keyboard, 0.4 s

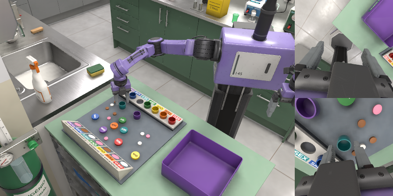R -124 898 970, 0 100 1, -95 0 -30, 48. L 502 639 627, 0 100 0, -98 0 17, 94. Base. Camera 1845, 1 67 74, 100 -1 0

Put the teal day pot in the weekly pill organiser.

R> f12 w1
